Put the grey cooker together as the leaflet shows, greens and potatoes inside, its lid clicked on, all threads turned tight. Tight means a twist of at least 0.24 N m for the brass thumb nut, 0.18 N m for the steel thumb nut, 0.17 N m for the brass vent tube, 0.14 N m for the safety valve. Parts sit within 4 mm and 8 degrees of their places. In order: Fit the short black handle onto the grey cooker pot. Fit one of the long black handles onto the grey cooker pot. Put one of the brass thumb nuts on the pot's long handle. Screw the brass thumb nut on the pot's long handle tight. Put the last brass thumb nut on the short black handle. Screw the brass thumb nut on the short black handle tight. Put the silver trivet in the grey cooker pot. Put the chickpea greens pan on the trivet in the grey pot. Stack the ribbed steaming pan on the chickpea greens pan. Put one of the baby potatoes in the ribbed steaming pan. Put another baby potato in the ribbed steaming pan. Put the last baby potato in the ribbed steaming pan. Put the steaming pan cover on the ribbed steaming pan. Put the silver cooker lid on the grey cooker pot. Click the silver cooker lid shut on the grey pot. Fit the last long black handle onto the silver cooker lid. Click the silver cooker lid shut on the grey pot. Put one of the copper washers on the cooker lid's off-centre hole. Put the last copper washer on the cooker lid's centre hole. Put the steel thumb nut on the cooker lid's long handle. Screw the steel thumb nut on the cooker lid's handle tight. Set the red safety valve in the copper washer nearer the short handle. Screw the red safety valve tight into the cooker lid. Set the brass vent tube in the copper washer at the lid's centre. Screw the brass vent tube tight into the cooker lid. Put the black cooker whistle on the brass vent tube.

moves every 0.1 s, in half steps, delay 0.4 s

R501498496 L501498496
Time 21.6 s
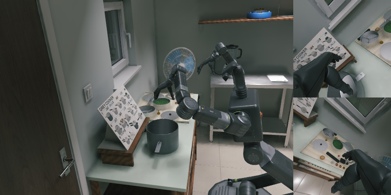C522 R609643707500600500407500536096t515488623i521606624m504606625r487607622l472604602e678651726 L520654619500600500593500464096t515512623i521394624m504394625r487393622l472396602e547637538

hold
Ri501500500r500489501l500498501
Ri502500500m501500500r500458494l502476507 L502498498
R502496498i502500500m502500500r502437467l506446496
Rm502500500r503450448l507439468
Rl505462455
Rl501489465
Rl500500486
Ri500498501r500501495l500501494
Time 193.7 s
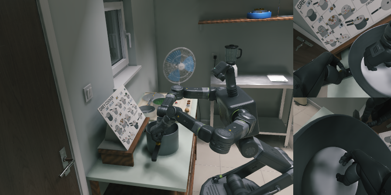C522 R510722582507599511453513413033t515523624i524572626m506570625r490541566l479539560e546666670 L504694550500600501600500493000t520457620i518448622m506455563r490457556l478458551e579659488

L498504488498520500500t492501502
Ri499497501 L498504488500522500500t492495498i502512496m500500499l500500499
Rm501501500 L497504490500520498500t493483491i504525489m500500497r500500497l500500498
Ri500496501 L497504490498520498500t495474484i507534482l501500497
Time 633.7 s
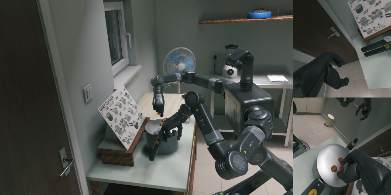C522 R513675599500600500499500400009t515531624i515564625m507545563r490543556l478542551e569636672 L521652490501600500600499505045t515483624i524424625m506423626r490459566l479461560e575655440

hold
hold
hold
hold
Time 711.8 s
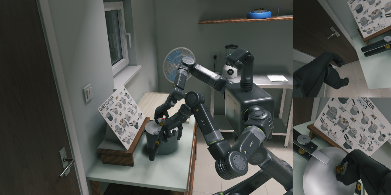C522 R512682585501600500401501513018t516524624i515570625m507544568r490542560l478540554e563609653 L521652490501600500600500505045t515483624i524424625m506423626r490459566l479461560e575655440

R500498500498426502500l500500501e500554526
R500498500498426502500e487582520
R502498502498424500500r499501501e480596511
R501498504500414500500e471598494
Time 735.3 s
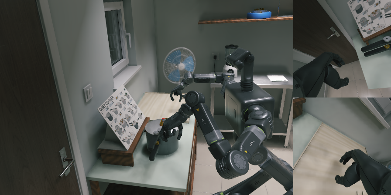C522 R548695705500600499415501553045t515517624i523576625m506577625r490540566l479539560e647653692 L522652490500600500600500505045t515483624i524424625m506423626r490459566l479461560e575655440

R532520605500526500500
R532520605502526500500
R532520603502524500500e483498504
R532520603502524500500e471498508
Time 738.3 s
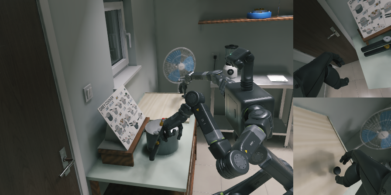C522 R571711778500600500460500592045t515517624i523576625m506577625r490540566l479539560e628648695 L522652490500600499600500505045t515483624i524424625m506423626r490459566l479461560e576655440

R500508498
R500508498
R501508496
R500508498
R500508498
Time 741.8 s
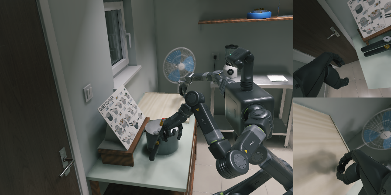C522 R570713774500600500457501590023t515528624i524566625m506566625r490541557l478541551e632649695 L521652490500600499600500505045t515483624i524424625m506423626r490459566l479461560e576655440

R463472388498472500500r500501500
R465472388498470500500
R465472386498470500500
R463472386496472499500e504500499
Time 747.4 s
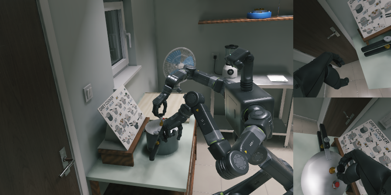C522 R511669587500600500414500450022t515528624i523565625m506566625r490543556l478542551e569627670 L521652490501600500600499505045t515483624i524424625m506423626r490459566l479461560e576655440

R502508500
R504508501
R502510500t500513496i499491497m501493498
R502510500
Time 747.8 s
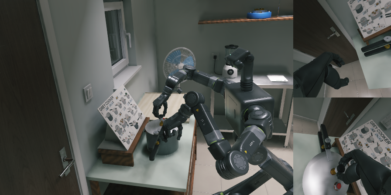C522 R512670585500600500414500450022t515528624i523565625m506566625r490543556l478542551e568627669 L521652490501600500600499505045t515483624i524424625m506423626r490459566l479461560e576655440

R502508502
R502508502
R502508500
R502508500t503514497i499493498
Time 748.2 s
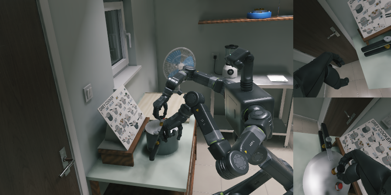C522 R512672585500600500414500450022t514528624i524565625m506566625r490543556l478542551e568628669 L521652490501600500600499505045t515483624i524424625m506423626r490459566l479461560e576655440

R502506500
hold
hold
Rt501507498i499496499m500497499
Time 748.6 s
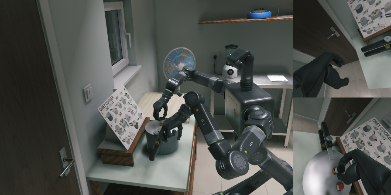C522 R512675585500600500414500450022t513527624i524564625m507566625r490543556l478542551e568629669 L521652490501600500600499505045t515483624i524424625m506423626r490459566l479461560e576655440

Rt499500500i500499500m500499500
Rt500499500i500501500m500501500
Rt500499500i500502500m500502500
Rt500498500i500503500m500503500
Rt500498500i500503500m500503500
Rt500493500i500508500m500508500r500499504l500499503
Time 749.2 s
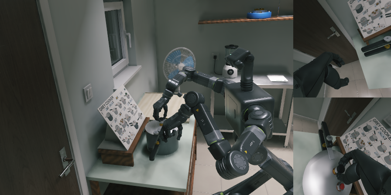C522 R512675585500600500414500450024t514526624i524565625m507566625r490543556l478542551e568630669 L521652490501600500600499505045t515483624i524424625m506423626r490459566l479461560e576655440

Rt501494500
Rr500498507l501498506
Rr500500504l500499503
Rr500501503l500500503
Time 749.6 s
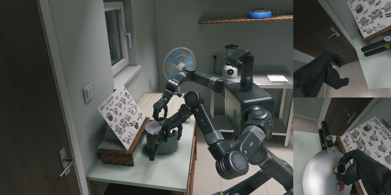C522 R512675585500600500414500450030t514524624i524568625m507569625r490543556l478542551e568630669 L521652490501600500600499505045t515483624i524424625m506423626r490459566l479461560e575655440

Ri500501500r500500502l500500502
R502488500m499500500
R504470501
R515450506500502500500t500495500i500506500m500505500r500499501l501500501
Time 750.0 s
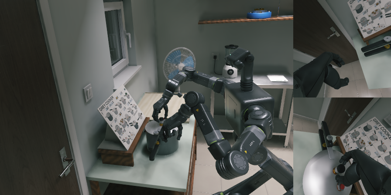C522 R512675585500600500414500450042t515518624i524575625m507576625r490541563l478540556e568630669 L521652490501600500600499505045t515483624i524424625m506423626r490459566l479461560e576655440

R534432517500504500500t500491500i500509500m500509500
R559426528500506500500r500499501l501500501e541464528
R582436537500508500500
R591448543500508500500r500500501
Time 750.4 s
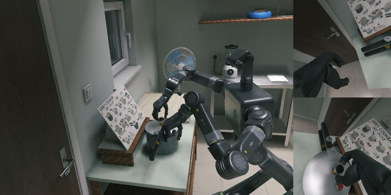C522 R512672585500600500413500450043t515518624i524576625m506576625r490541564l478539558e568629669 L521652490501600500600499505045t515483624i524424625m506423626r490459566l479461560e576655440

R589454542502508500500
R574462536502508498500
R553472525500506498500
R532484514500504498500
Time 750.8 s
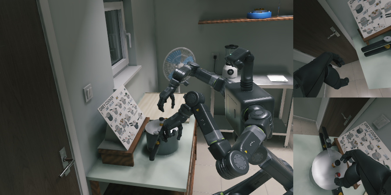C522 R525659591500600499411499454060t515510624i524584625m506584625r490540566l479539559e575623674 L521652490500600500600500505045t515483624i524424625m506423626r490459566l479461560e576655440

R515492506
hold
hold
hold
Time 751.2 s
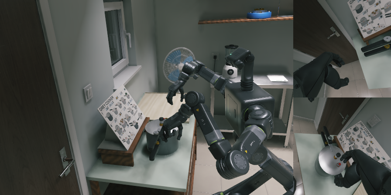C522 R538652598499600500409499459060t515509624i524584625m506584625r490540566l479539559e585622681 L521652490501600500600499505045t515483624i524424625m506423626r490459566l479461560e576655440

hold
hold
hold
hold
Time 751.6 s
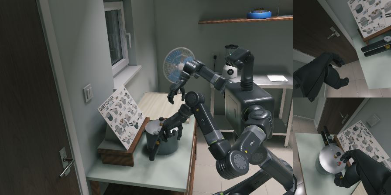C522 R539651598500600500409500459060t515509624i524584625m506584625r490540566l479539559e586622682 L521652490501600500600499505045t515483624i524424625m506423626r490459566l479461560e576655440

hold
hold
hold
hold
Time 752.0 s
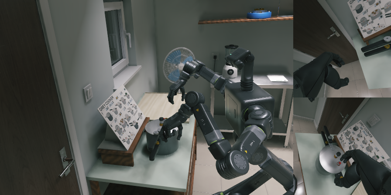C522 R539651598500600500409500459060t515509624i524584625m506584625r490540566l479539559e586622681 L521652490501600500600500505045t515483624i524424625m506423626r490459566l479461560e576655440

hold
hold
hold
hold
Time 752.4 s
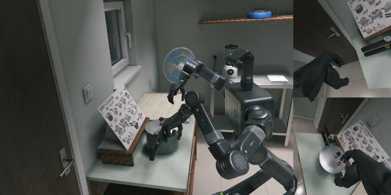C522 R539651598500600500409500459060t515509624i524584625m506584625r490540566l479539559e586622681 L521652490501600500600500505045t515483624i524424625m506423626r490459566l479461560e576655440

done
